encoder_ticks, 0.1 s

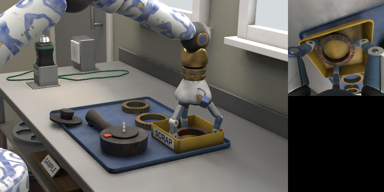R joints 0 50 -8 68 8 62 -138, 645 -41 26, 1 0 -100, -64 77 0, 102, tips 0 -60 146, 51 29 147, -51 30 147. Torso joints 469. Camera -73 -945 481, 51 81 -30, 85 -53 1
2043,2622,1953,2821,2133,2750,476,102,0,-60,146,51,29,147,-51,30,147,469

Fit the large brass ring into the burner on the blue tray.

2043,2613,1953,2817,2132,2761,477,103,0,-60,146,51,30,147,-51,30,147,469
